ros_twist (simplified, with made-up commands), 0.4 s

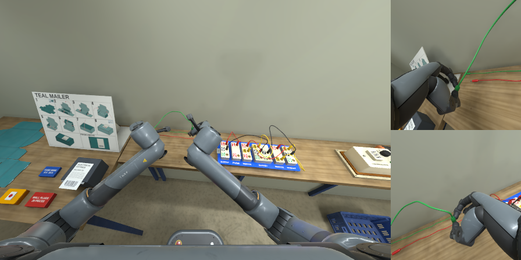R 548 9 154, 40 59 -70, 72 -68 -16, 0, tips 17 32 109, 24 52 110, 6 45 63, -14 43 56. L 537 250 123, 18 17 -97, -78 -58 -24, 0, tips 16 -36 107, 25 -57 109, 6 -45 62, -14 -43 55. Base. Head 0 48. Camera 129 0 622, 67 0 -74, 0 -100 0

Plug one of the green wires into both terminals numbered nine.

right_twist: {linear: {x: 0.029, y: 0.034, z: 0.080}, angular: {x: 0.00, y: 0.00, z: 0.23}}
right_gripper: {position: 0.000}
right_thumb: {thumb_x: 0.000, thumb_y: 0.000, thumb_z: 0.000}
right_index: {index_x: 0.000, index_y: 0.000, index_z: 0.000}
right_middle: {middle_x: 0.000, middle_y: 0.000, middle_z: 0.000}
right_ring: {ring_x: 0.000, ring_y: 0.000, ring_z: 0.000}
left_twist: {linear: {x: 0.001, y: -0.033, z: 0.101}, angular: {x: -0.78, y: -0.37, z: 0.39}}
left_gripper: {position: 0.000}
left_thumb: {thumb_x: 0.000, thumb_y: 0.000, thumb_z: 0.000}
left_index: {index_x: 0.000, index_y: 0.000, index_z: 0.000}
left_middle: {middle_x: 0.000, middle_y: 0.000, middle_z: 0.000}
left_ring: {ring_x: 0.000, ring_y: 0.000, ring_z: 0.000}
cmd_vel: {linear: {x: 0.000, y: 0.000}, angular: {z: 0.000}}
head: {pan: 0.00, tilt: 0.00}
